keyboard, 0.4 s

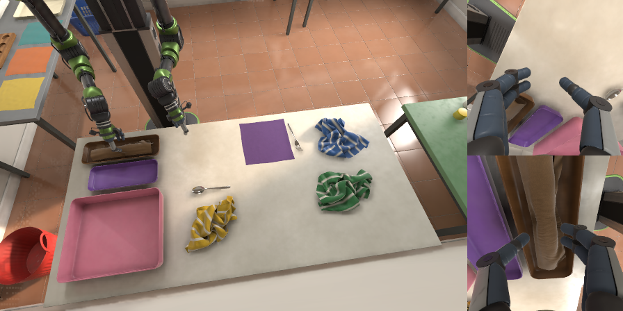R -593 976 550, 0 100 0, -13 0 99, 49, tips 0 -34 145, 12 32 147, -12 32 146. L -269 915 602, 0 100 0, 62 0 -78, 45, tips 0 32 146, 12 -31 147, -12 -31 147. Base. Camera 1057, -1 90 44, 100 1 0

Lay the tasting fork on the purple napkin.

R> d1 r3
